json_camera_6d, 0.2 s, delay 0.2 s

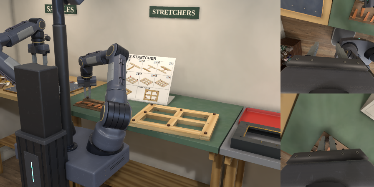R -324 12 1697, -5 89 45, 98 -4 20, 13. L -553 -152 1528, -2 95 30, 92 13 -36, 59. Base. Camera 560, 2 -95 -30
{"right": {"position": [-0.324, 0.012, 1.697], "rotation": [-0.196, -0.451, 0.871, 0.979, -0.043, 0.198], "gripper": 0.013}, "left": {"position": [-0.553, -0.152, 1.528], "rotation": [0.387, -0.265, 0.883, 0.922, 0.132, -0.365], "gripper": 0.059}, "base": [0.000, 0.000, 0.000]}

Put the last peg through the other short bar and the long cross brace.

{"right": {"position": [-0.319, -0.003, 1.690], "rotation": [-0.196, -0.452, 0.870, 0.979, -0.043, 0.198], "gripper": 0.000}, "left": {"position": [-0.553, -0.152, 1.528], "rotation": [0.387, -0.265, 0.883, 0.922, 0.133, -0.364], "gripper": 0.059}, "base": [0.000, 0.000, 0.000]}
